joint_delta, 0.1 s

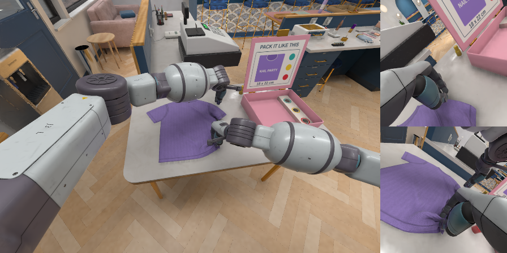R joints 66 56 -67 129 24 -76 68, 586 -168 28, 1 0 -100, 100 5 1, 1, tips 22 50 151, 30 71 153, 6 71 154. L joints 102 2 -97 64 50 -54 58, 859 -237 50, 1 0 -100, -94 33 -1, 0, tips 22 -51 151, 30 -67 153, 6 -70 153. Torso joints 467. Base. Head -5 50. Camera 200 -7 622, 64 -6 -77, -9 -100 0

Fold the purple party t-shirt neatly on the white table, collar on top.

R501500500500501500500499t500502499i500497499m500500500 L502496503493503500495500t500500500i500501500m500499500 B500500500 E500500
